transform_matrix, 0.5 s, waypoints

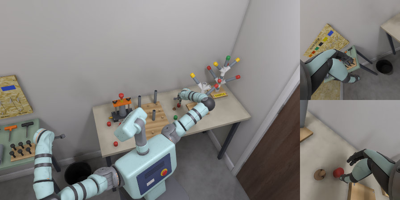R 417 -636 66, 0 0 -100, 80 -60 0, 40, tips 13 13 105, 20 66 106, 5 66 106. L 419 381 362, 0 0 -100, -100 0 0, 40, tips 12 -13 105, 20 -66 106, 5 -65 105. Base. Camera -423 399 1417, 53 -45 -72, -62 -79 3
right matrix: 0.603 0.798 0.002 0.417 0.798 -0.603 0.003 -0.636 0.003 0.000 -1.000 0.066; gripper: 0.040; thumb: 0.013 0.013 0.105; index: 0.020 0.066 0.106; middle: 0.005 0.066 0.106
left matrix: 0.000 -1.000 -0.003 0.419 -1.000 0.000 0.002 0.381 -0.002 0.003 -1.000 0.362; gripper: 0.040; thumb: 0.012 -0.013 0.105; index: 0.020 -0.066 0.106; middle: 0.005 -0.065 0.105
base: 0.000 0.000 0.000

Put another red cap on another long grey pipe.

right matrix: 0.604 0.797 0.002 0.416 0.797 -0.604 -0.001 -0.640 0.001 0.002 -1.000 0.056; index: 0.021 0.066 0.106
left matrix: -0.001 -1.000 -0.006 0.419 -1.000 0.001 -0.003 0.381 0.003 0.006 -1.000 0.362; gripper: 0.041
